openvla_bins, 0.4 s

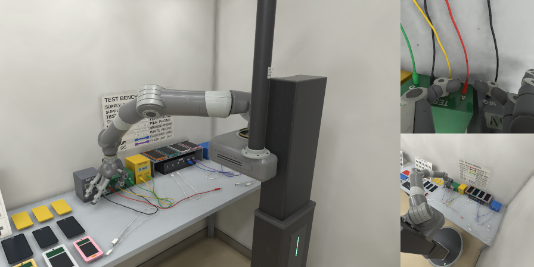R -432 279 1390, -8 91 41, -62 28 -73, 26, tips 0 -26 158, 30 123 159, 0 23 160, -30 122 159. Base. Camera 721, 1 -96 -30

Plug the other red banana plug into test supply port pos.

150 115 116 126 138 131 47 128 129 128 128 127 129 128 128 128 128 128 128 128 128 128
